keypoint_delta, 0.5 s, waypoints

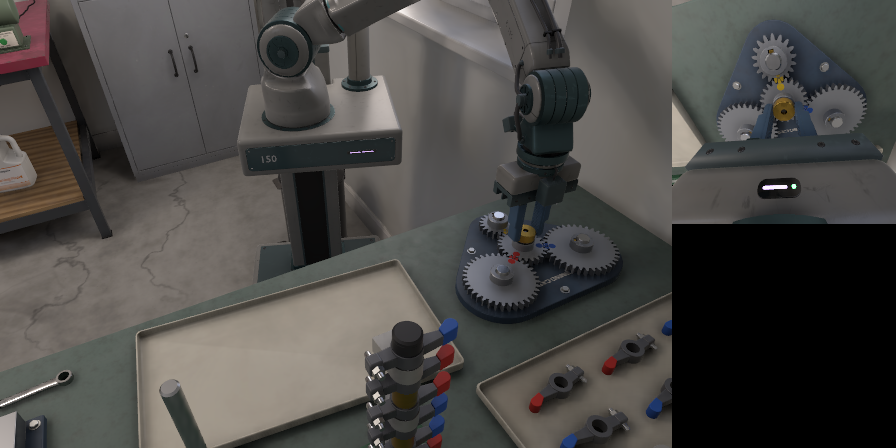R 271 522 621, 1 100 -1, 95 0 30, 30. Camera 584, -4 62 78, 100 6 0

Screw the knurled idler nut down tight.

R499501499483500495519500507
